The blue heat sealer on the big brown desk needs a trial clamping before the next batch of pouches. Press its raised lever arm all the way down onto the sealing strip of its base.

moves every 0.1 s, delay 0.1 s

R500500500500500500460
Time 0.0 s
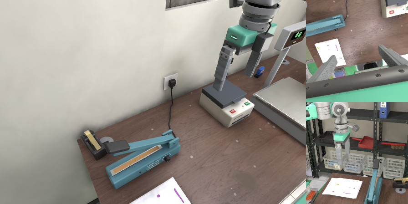C544 R556579354500600500585500552110e619526287

R492503499500500500460
R481507497501500501460
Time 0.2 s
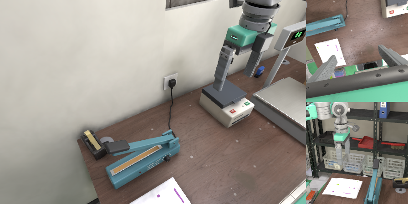C544 R556579354500600500585500552110e619526287

R465513494
R453518491501499502460
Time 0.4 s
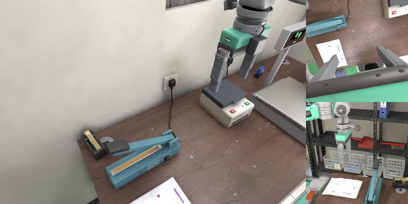C544 R549582353499600501585500552093e616527289

R445521490502499502460
R443522490502500503460
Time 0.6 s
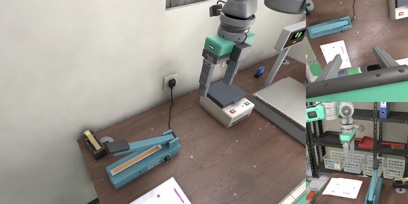C544 R541585352499600501585501553079e614527290

R443522490502500503460
R442523490501499503460
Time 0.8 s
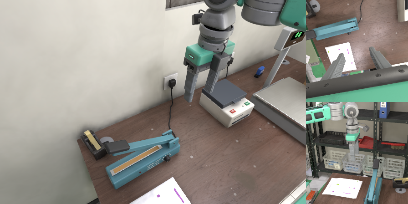C544 R527590349497600503585501552057e605530294

R442525490501499503460
R444526490501499503460
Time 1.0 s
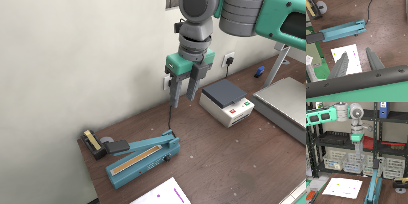C544 R518594348496600503585502553043e601532295

R444527490501500504462
R445527490501500504500
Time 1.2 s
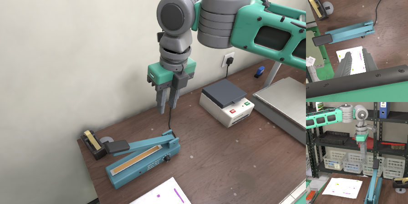C544 R505600345494600504585503553021e590538298

R446529491501500504500
R447531491501499504500
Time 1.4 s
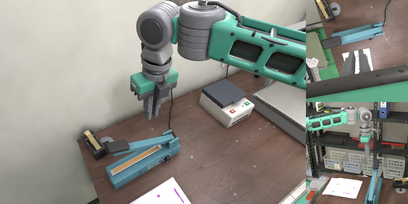C544 R494606343492600504585505553003e583543299

R451533491501499504500
R458532493
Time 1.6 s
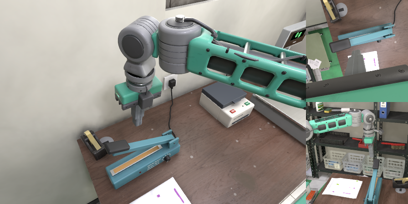C544 R486611341490599504584506554000e579546300

R469528495501500503500
R478523497
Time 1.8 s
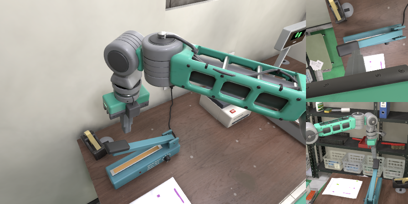C544 R477619340489599505584507554000e571555301

R487514498
R495506500
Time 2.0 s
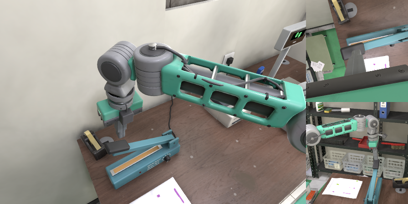C544 R475622339488599505584507554000e570557301

R499501500500499501500
hold
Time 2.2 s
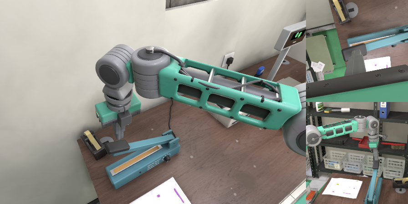C544 R474623339488599505584508554000e569558301

hold
R498508500
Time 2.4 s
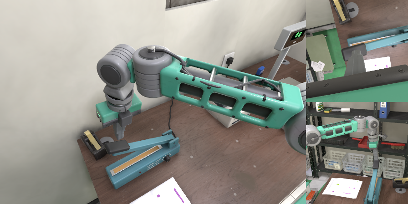C544 R474622339487599505583508555000e569557301

R496516499
R495521498
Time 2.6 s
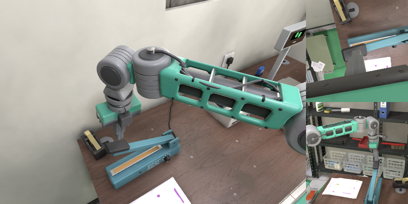C544 R474624339487599505583508555000e569558301

R495520498
R495520497
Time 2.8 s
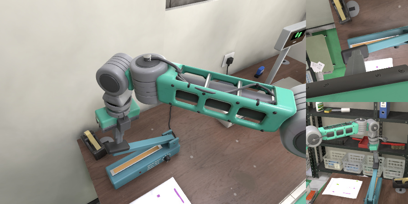C544 R472629339487599505583508555000e568559301

R494523496
R492530494
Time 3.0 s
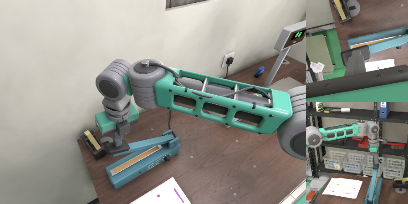C544 R471632338487599505583508555000e567560301

R490537492
R490541492
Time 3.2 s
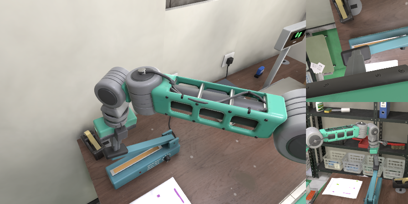C544 R469637337486599505583509555000e566562301

R492542493
R494539495
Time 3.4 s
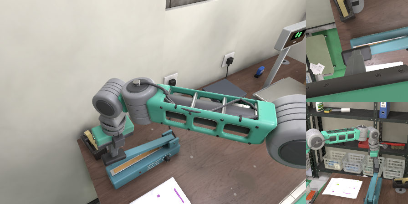C544 R467646335486599505583509555000e563567301

R496535496
R498530497
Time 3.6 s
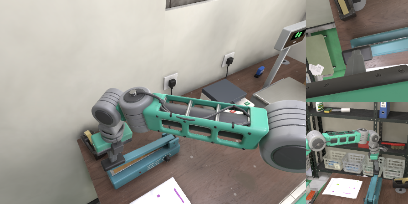C544 R466650334486599505583509555000e562568301

R499526497
R500521498
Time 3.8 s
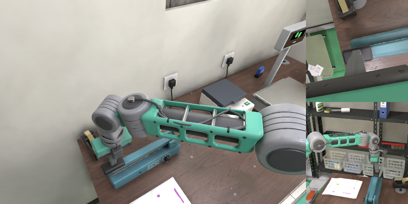C544 R465655334486599505583509555000e561571301

R501518498
R501519499
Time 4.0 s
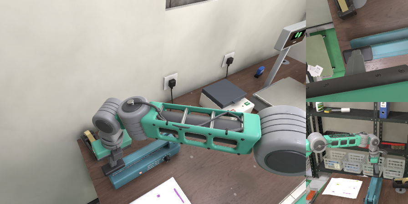C544 R465656334486599506583509555000e561572301

R502521499
hold
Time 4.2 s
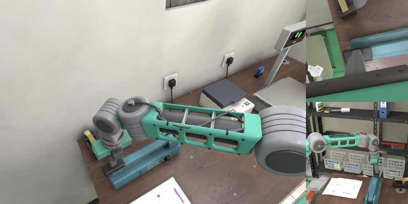C544 R465656334486599506583509555000e560572301

hold
R502524499
R502526498
hold
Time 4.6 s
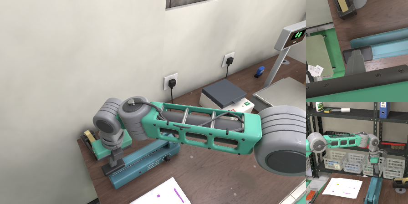C544 R465656334486599506583509555000e560572301

hold
R502518499
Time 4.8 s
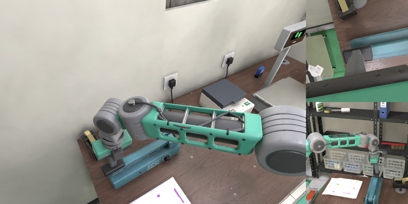C544 R465656334485599506583509555000e560572301

R502508499
R503494501
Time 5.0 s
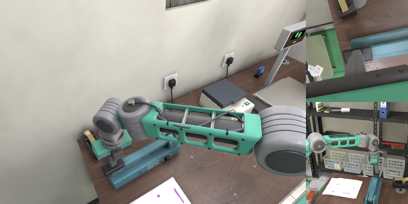C544 R465656334486599505583509555000e560572301

R506478502
R509465505
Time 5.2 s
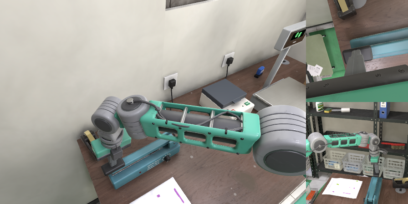C544 R465654334487599505583508555000e561571301

R511464506
R513466507
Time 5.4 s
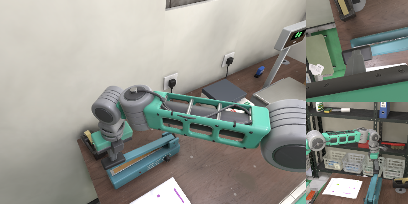C544 R467645335486599505583509555000e562568301

R513468508
R512474507
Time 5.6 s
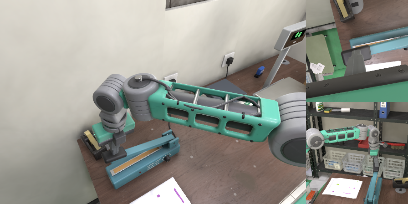C544 R470636337486599505583509555000e566562301

R509478506500499499540
R508476505500499499540
